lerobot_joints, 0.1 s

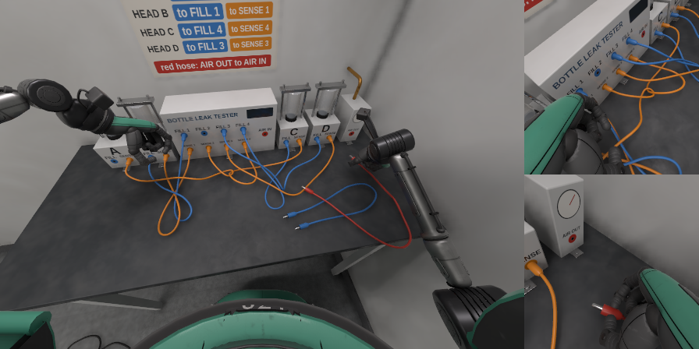R joints 15 28 -7 110 6 -88 83, 524 -313 900, 28 28 -92, 46 -88 -12, 1, tips 18 35 105, 18 57 108, 6 45 62, -10 42 56, -22 41 50. L joints 99 81 -99 111 101 -56 14, 442 270 1004, -27 -24 -93, -92 34 18, 14, tips 17 -27 106, 17 -67 107, 7 -44 74, -10 -40 66, -21 -39 60. Torso joints 301. Base. Head 0 47. Camera 108 0 1351, 63 0 -78, 0 -100 0
{"right_j1.pos": 14.8, "right_j2.pos": 28.4, "right_j3.pos": -7.4, "right_j4.pos": 109.8, "right_j5.pos": 6.2, "right_j6.pos": -88.4, "right_j7.pos": 82.5, "right_grip.pos": 1, "right_thumb_x.pos": 18.1, "right_thumb_y.pos": 34.8, "right_thumb_z.pos": 105.5, "right_index_x.pos": 18.4, "right_index_y.pos": 57.3, "right_index_z.pos": 107.7, "right_middle_x.pos": 6.2, "right_middle_y.pos": 45.0, "right_middle_z.pos": 62.0, "right_ring_x.pos": -10.2, "right_ring_y.pos": 41.7, "right_ring_z.pos": 55.7, "right_little_x.pos": -21.8, "right_little_y.pos": 41.5, "right_little_z.pos": 50.5, "left_j1.pos": 98.6, "left_j2.pos": 80.9, "left_j3.pos": -98.8, "left_j4.pos": 111.3, "left_j5.pos": 100.8, "left_j6.pos": -56.3, "left_j7.pos": 13.9, "left_grip.pos": 14, "left_thumb_x.pos": 17.2, "left_thumb_y.pos": -26.7, "left_thumb_z.pos": 106.3, "left_index_x.pos": 17.3, "left_index_y.pos": -67.0, "left_index_z.pos": 107.4, "left_middle_x.pos": 6.6, "left_middle_y.pos": -43.6, "left_middle_z.pos": 74.4, "left_ring_x.pos": -9.5, "left_ring_y.pos": -40.4, "left_ring_z.pos": 66.0, "left_little_x.pos": -20.9, "left_little_y.pos": -38.8, "left_little_z.pos": 59.5, "t1.pos": 300.9, "forward.pos": 0.0, "left.pos": 0.0, "turn_left.pos": 0.0, "pan.pos": 0.1, "tilt.pos": 47.0}

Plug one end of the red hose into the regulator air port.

{"right_j1.pos": 24.3, "right_j2.pos": 24.8, "right_j3.pos": -4.8, "right_j4.pos": 98.0, "right_j5.pos": 7.1, "right_j6.pos": -93.4, "right_j7.pos": 86.1, "right_grip.pos": 0, "right_thumb_x.pos": 19.1, "right_thumb_y.pos": 45.8, "right_thumb_z.pos": 99.5, "right_index_x.pos": 20.4, "right_index_y.pos": 45.3, "right_index_z.pos": 100.7, "right_middle_x.pos": 6.2, "right_middle_y.pos": 44.6, "right_middle_z.pos": 62.7, "right_ring_x.pos": -10.2, "right_ring_y.pos": 43.4, "right_ring_z.pos": 54.9, "right_little_x.pos": -21.2, "right_little_y.pos": 41.2, "right_little_z.pos": 50.3, "left_j1.pos": 98.6, "left_j2.pos": 80.9, "left_j3.pos": -98.7, "left_j4.pos": 111.3, "left_j5.pos": 100.9, "left_j6.pos": -56.3, "left_j7.pos": 13.9, "left_grip.pos": 15, "left_thumb_x.pos": 17.2, "left_thumb_y.pos": -26.7, "left_thumb_z.pos": 106.3, "left_index_x.pos": 17.3, "left_index_y.pos": -67.2, "left_index_z.pos": 107.4, "left_middle_x.pos": 6.6, "left_middle_y.pos": -43.6, "left_middle_z.pos": 74.5, "left_ring_x.pos": -9.6, "left_ring_y.pos": -40.5, "left_ring_z.pos": 65.7, "left_little_x.pos": -21.5, "left_little_y.pos": -38.9, "left_little_z.pos": 59.5, "t1.pos": 300.9, "forward.pos": 0.0, "left.pos": 0.1, "turn_left.pos": 0.0, "pan.pos": 0.1, "tilt.pos": 47.0}
